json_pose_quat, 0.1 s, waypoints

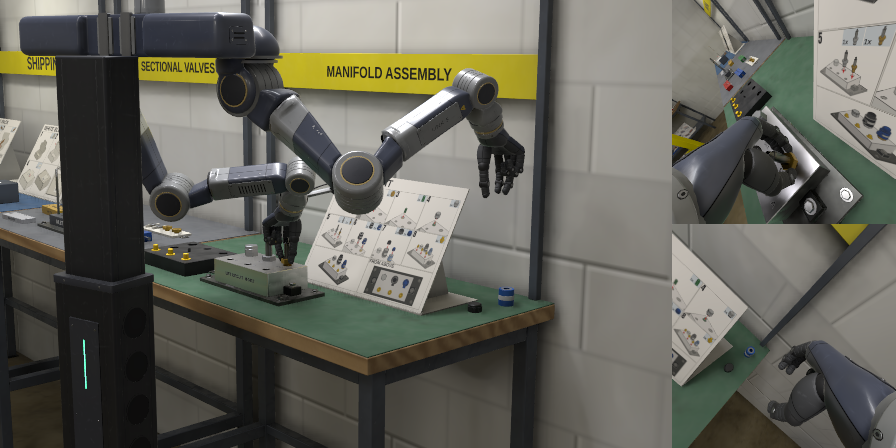R 403 -589 290, 0 0 -100, 99 -10 0, 49, tips 15 15 124, 24 79 125, 6 79 125, -10 40 66, -21 39 60. L 399 -72 88, 0 0 -100, -52 -86 0, 22, tips 15 -27 124, 24 -64 125, 7 -66 125, -10 -40 63, -21 -39 57. Base. Camera -1380 -1355 571, 83 53 -18, 54 -84 0
{"right": {"position": [0.403, -0.589, 0.290], "rotation": [0.001, -0.742, -0.671, 0.001], "gripper": 0.049, "thumb": [0.015, 0.015, 0.124], "index": [0.024, 0.079, 0.125], "middle": [0.006, 0.079, 0.125], "ring": [-0.010, 0.040, 0.066], "little": [-0.021, 0.039, 0.060]}, "left": {"position": [0.399, -0.072, 0.088], "rotation": [0.000, -0.963, 0.269, 0.000], "gripper": 0.022, "thumb": [0.015, -0.027, 0.124], "index": [0.024, -0.064, 0.125], "middle": [0.007, -0.066, 0.125], "ring": [-0.010, -0.040, 0.063], "little": [-0.021, -0.039, 0.057]}, "base": [0.000, 0.000, 0.000]}

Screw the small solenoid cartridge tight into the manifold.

{"right": {"position": [0.403, -0.588, 0.290], "rotation": [0.000, -0.742, -0.670, 0.002], "index": [0.024, 0.078, 0.125], "middle": [0.006, 0.080, 0.125], "little": [-0.022, 0.039, 0.060]}, "left": {"gripper": 0.006, "thumb": [0.016, -0.037, 0.122], "index": [0.023, -0.061, 0.125], "middle": [0.006, -0.061, 0.124], "ring": [-0.010, -0.040, 0.060], "little": [-0.021, -0.039, 0.055]}}
